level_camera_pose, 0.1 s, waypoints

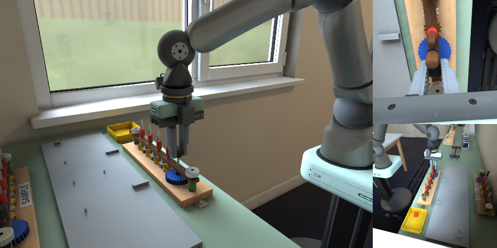R -19 252 534, 0 100 0, 83 0 55, 17. Camera 1143, 0 33 94, 100 0 0
R495563383500600500583500555017

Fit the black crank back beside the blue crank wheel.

R495563383501600499583500556000
